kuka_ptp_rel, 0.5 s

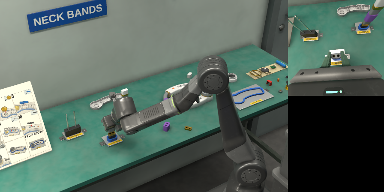R joints -54 30 91 -43 44 82, 511 362 874, 59 1 -81, 1 -100 0, 29. Torso joints 271. Base. Camera -733 936 1974, 71 -42 -57, -51 -86 0

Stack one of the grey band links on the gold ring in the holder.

PTP_REL {A1 0.19, A2 -0.02, A3 0.27, A4 -0.16, A5 -0.29, A6 0.08}
GRIP(0.0)
